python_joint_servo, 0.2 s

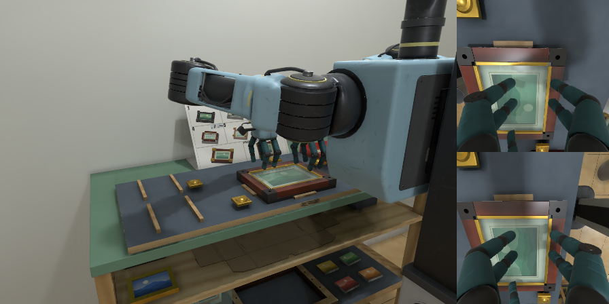R joints 106 26 -109 114 -81 73 85, 379 -39 95, 0 2 -100, -100 0 0, 51, tips 18 -34 130, 19 33 131, -19 33 131, -19 -34 131. L joints 99 30 -103 101 95 -79 -111, 456 78 94, 1 -1 -100, 100 0 1, 52, tips 18 34 131, 19 -34 131, -19 -34 131, -19 34 131. Torso joints 686. Base. Camera -313 543 416, 87 -38 -31, -41 -91 -2
right.servo_j([1.851, 0.452, -1.899, 1.996, -1.421, 1.270, 1.485])
right.gripper.move(0.051)
right.move_thumb(0.018, -0.034, 0.130)
right.move_index(0.019, 0.033, 0.131)
right.move_middle(-0.019, 0.033, 0.131)
right.move_ring(-0.019, -0.034, 0.131)
left.servo_j([1.722, 0.530, -1.801, 1.765, 1.660, -1.384, -1.929])
left.gripper.move(0.052)
left.move_thumb(0.018, 0.034, 0.131)
left.move_index(0.019, -0.034, 0.131)
left.move_middle(-0.019, -0.034, 0.131)
left.move_ring(-0.019, 0.034, 0.131)
torso.move(0.686)
base.move(0.000, 0.000, 0.000)

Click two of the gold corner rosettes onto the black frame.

right.servo_j([1.854, 0.598, -1.935, 1.942, -1.424, 1.293, 1.287])
right.gripper.move(0.052)
right.move_thumb(0.018, -0.034, 0.131)
right.move_index(0.019, 0.034, 0.131)
right.move_middle(-0.019, 0.034, 0.131)
left.servo_j([1.774, 0.754, -1.851, 2.017, 1.644, -1.377, -1.907])
left.gripper.move(0.053)
left.move_index(0.019, -0.035, 0.131)
